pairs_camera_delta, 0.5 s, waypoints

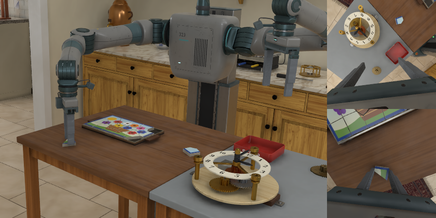R -349 109 1609, -4 96 29, 36 28 -89, 53. L 364 -71 1391, -4 96 29, -27 -29 92, 125. Base. Camera 607, 4 -96 -29

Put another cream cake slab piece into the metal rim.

R: position x=+26 y=-29 z=-6 rotation rx=+0.0 ry=+5.9 rz=+1.8 grip=-5 | L: position x=+0 y=+0 z=+0 rotation rx=-0.1 ry=+0.4 rz=-0.1 | base forward=-1 left=-1 turn_left=+0.0
